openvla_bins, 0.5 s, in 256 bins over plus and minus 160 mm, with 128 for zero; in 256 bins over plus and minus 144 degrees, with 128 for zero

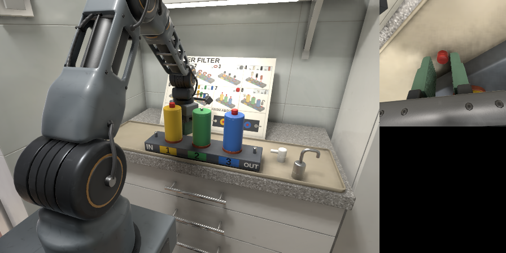R -19 11 776, 1 91 41, 64 31 -71, 25. Camera 364, -2 -91 -40

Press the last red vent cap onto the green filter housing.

128 140 133 128 128 128 67
